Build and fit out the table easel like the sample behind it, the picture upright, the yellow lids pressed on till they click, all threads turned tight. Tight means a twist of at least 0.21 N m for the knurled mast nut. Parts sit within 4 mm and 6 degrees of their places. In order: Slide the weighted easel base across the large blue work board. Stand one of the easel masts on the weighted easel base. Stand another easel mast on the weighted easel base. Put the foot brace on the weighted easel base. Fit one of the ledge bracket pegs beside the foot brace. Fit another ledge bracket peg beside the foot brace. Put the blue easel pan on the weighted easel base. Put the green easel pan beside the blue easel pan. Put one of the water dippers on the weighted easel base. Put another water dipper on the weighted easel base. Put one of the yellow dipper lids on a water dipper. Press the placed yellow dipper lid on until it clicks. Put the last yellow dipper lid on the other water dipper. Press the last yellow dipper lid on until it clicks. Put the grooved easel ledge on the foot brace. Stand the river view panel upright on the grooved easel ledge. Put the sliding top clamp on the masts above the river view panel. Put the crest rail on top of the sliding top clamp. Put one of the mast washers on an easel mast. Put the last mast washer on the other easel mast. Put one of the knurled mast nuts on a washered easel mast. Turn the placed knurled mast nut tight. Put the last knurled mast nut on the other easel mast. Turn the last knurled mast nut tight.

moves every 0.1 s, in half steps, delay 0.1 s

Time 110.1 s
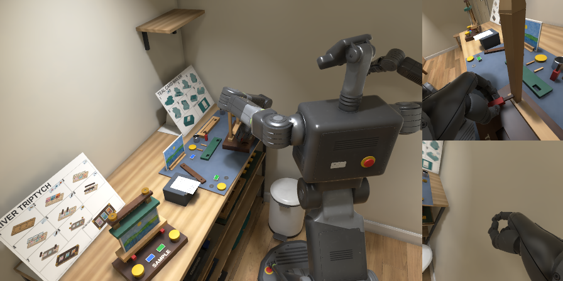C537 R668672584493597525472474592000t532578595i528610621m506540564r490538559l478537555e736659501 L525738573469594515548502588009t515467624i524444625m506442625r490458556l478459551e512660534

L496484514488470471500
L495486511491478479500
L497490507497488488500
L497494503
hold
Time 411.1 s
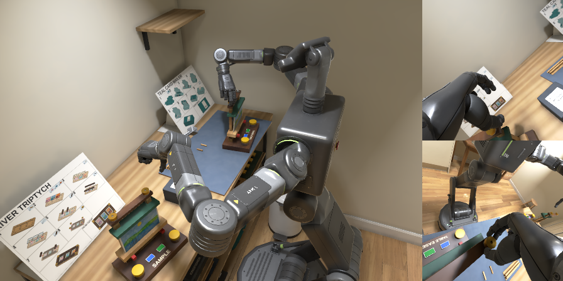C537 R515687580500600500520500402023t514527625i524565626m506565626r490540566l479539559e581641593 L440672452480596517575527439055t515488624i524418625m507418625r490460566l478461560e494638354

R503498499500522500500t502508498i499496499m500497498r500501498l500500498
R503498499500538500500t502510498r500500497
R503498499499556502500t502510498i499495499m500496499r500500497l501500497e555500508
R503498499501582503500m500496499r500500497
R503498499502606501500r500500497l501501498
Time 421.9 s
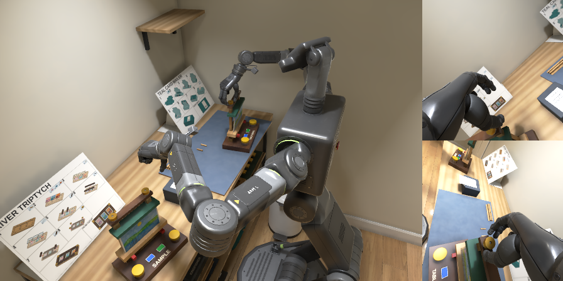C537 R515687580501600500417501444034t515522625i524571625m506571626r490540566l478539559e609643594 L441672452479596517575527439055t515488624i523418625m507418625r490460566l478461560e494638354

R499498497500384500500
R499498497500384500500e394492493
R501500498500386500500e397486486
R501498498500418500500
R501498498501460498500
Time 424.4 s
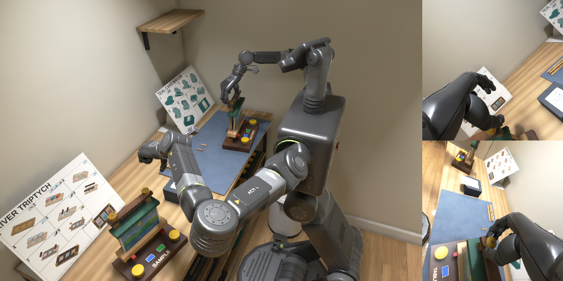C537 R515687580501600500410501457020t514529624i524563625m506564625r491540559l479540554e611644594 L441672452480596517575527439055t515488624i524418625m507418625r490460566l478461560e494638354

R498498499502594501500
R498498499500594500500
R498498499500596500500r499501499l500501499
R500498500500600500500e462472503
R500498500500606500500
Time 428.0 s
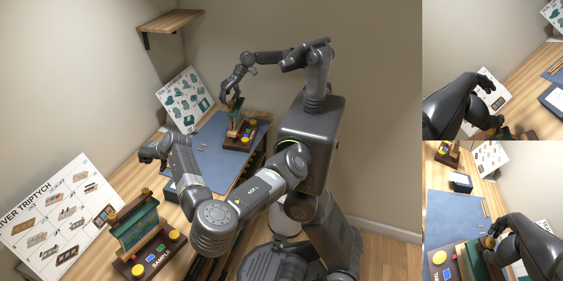C537 R515687580501600501410501456033t515523624i524571625m506571625r490540566l478539559e612643594 L441672452480596517575527439055t515488624i524418625m507418625r490460566l478461560e494638354

R499498497500382500500
R499498497499376502500
R499498497500384500500
R498498499500424500500
R501498498500466500500
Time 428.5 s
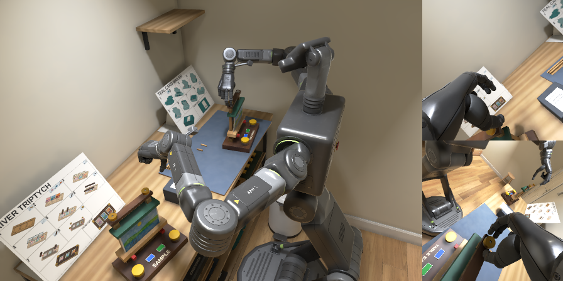C537 R514687580500600500487500401033t515523624i524571625m506571625r490540566l479539560e589643594 L440672452480596517575527439055t515488624i524418625m507418625r490460566l478461560e494638354

hold
hold
hold
hold
R503498499501502498500t500502500i500498500m500497500
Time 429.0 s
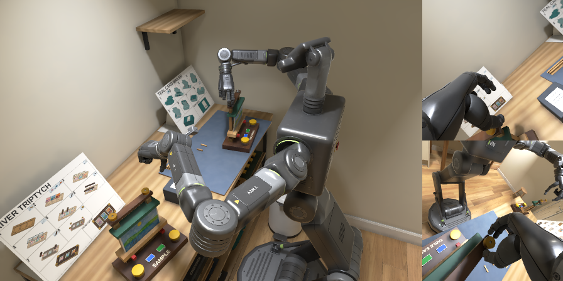C537 R514687580499600500502500400033t515523624i524571625m506571625r490540566l479539560e585643594 L441672452480596517575527439055t515488624i523418625m507418625r490460566l478461560e494638354

R506498501501504498500t500508500i500492500m500495500
R506498501501508498500t500510500i500490500m500495500
R504498500500510500500t500504500i500495500m500495500
R503498499500516500500t500498500i499500500m501495500
R503500499500524500500t500503499i499498499m500499499
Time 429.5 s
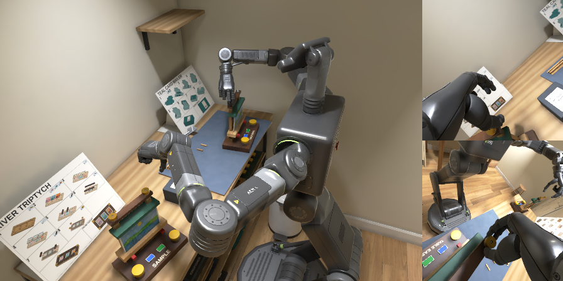C537 R515687580501600500497500400022t515528625i524565626m506566626r490540566l479539560e587643594 L440672452480596517575527439055t515488624i524418625m507418625r490460566l478461560e494638354

R503498499500538500500t501509498i499495499m500498499r500500498l500500499e538500504
R503498499500554500500t501512497i500494499m500498498r500500497l500500497
R503498499502580501500i500496499m500496499
R503500499502602501500m500495498r500500497l501500497e592506500
R503498499501610503500t502509498i499496499r500500497
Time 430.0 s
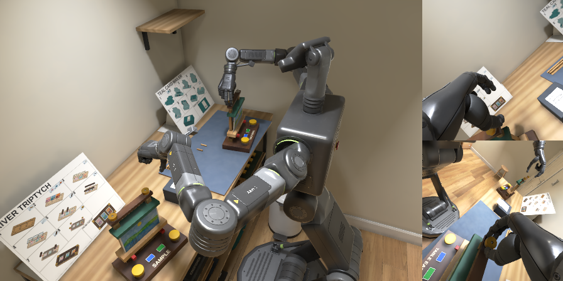C537 R515687580501600501458501409020t514529624i524563625m506566625r490540564l479539557e597644595 L440672452480596517575526439055t515488624i524418625m507418625r490460566l478461560e494638354

R500498500501608503500t503511498i499494499m499493498l501501498
R500498500499604502500t503512497r500500497l500500498
R498498499499598502500t503513497i499494498l500500498
R498498499500594500500r500500497l500500498e525494495
R498498499500594500500
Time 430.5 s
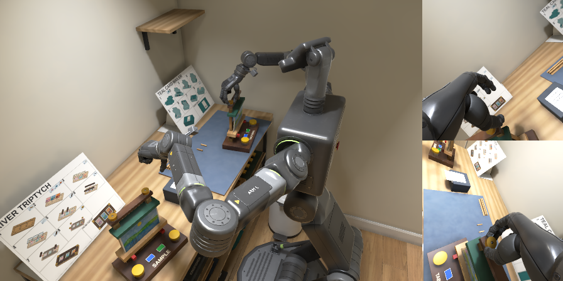C537 R515687580501600500403501477019t515530624i524562625m506565625r491540560l479540554e615646593 L441672452480596517575527439055t515488624i523418625m507418625r490460566l478461560e494638354

R498498499500594500500
R498500499500598500500r499501498l500501499
R497500501502604501500
R499498502502610501500e418460503
R499498502500616500500t501512496r500502499l500501499
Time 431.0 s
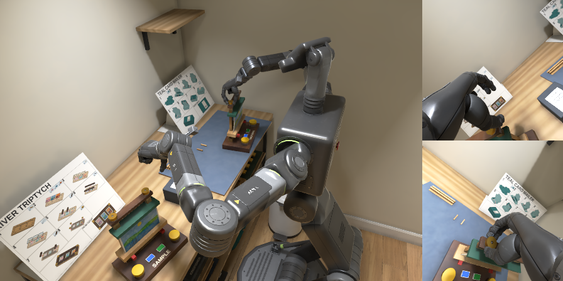C537 R515687580501600500417501556019t515530624i524563625m506565625r490541557l479541552e610642594 L441672452480596517575527439055t515488624i524418625m507418625r490460566l478461560e494638354

R499500502500618500500e386450489
R500500500501618498500
R501498498501618498500e387452471
R501500498501618498500e397434459
R502498501501592498500e427432458
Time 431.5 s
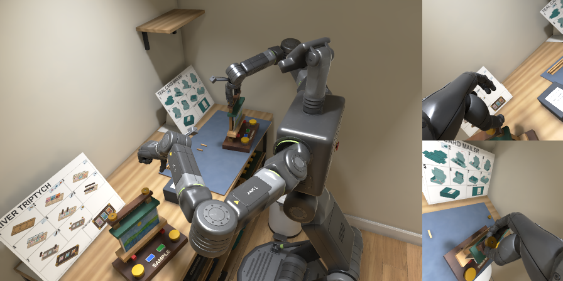C537 R515687580500600500502500600019t515530624i524563625m506565626r490543556l478542551e584631591 L440672452480596517575527439055t515488624i524418625m507418625r490460566l478461560e494638354

R503498499500548500500
R503498499
hold
R504498502500500500500
Rt502509498i499496499m500495498
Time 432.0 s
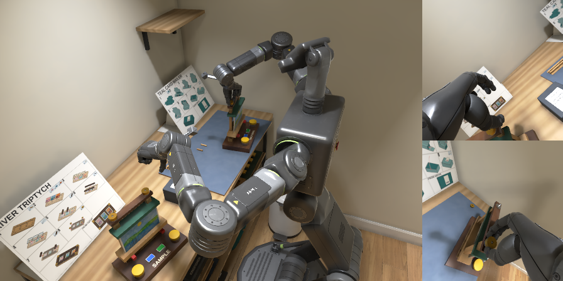C537 R514687580500600500542500591019t515530624i524562625m506565626r490543556l478542551e574623586 L440672452480596517575527439055t515488624i523418625m507418625r490460566l478461560e494638354

R500498500500498500500t500503500i500499500m500499500
R498498499500494500500t500499500i500501500m500501500
R500498500500484500500t500499500i500501500m500502500
R503498499500466500500t500498500i500502500m500502500
R503498499499430502500t500498500i500503500m500503500
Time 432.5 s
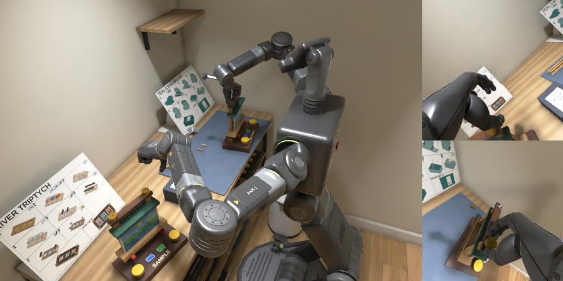C537 R514687580501600500537499593022t515528624i524564625m506567626r490543556l478542551e575623586 L440672452480596517575527439055t515488624i524418625m507418625r490460566l478461560e494638354

R502498501499398502500t500494500i500506500m500505500r500499502l500499501e587518527
R504498502500380500500t500496500i500506500m500503500r500499504l500498504
R504498500500378500500t500497500l500499503e618542524
R503498499500382500500r500499506l501499505
R502498501500384500500
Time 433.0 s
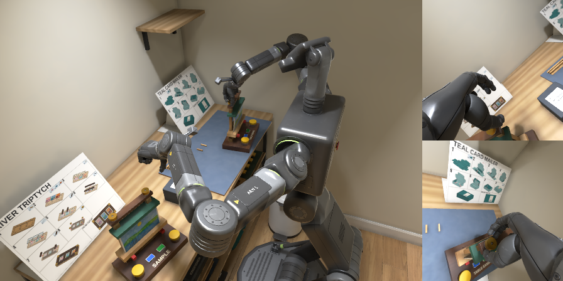C537 R514687580501600500457500590033t515523624i524571625m506571626r490541559l478540554e596629592 L441672452480596517575527439055t515488624i524418625m507418625r490460566l478461560e494638354

R500498500499392502500r500499505l500500503
R500500500499400502500r500500502l500500502
R500498500499404502500r500500502e542526497
R499498502498406499500
R499498502497406501500l500500501
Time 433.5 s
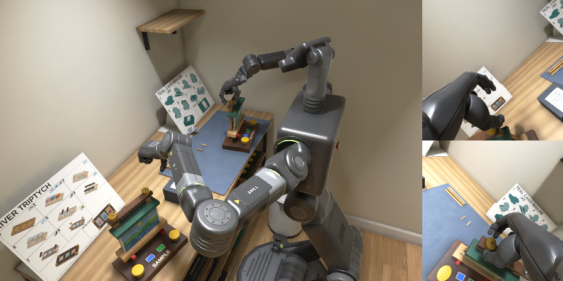C537 R515687580501600501402501520033t515523624i524571625m506571626r490540565l478540558e615640593 L441672452480596517575527439055t515488624i523418625m507418625r490460566l478461560e494638354

R499498502499406502500e481516506
R499500502500404500500e466522510
R500500500500402500500e447526511
R501500498500394500500
R499498497500382500500
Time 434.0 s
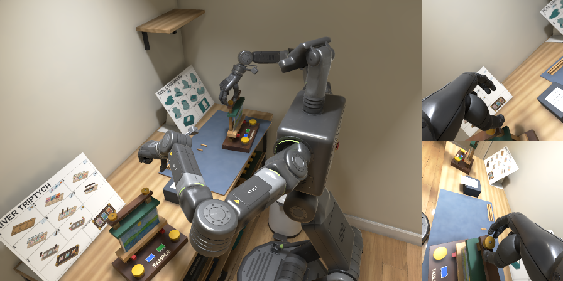C537 R514687580501600500418501442033t515523624i524571625m506571626r490540566l478540559e609644594 L441672452480596517575527439055t515488624i523418625m507418625r490460566l478461560e494638354

R499498497500374500500
R498498499500382500500
R500498500500422500500
R501498498500466500500
Re496492498
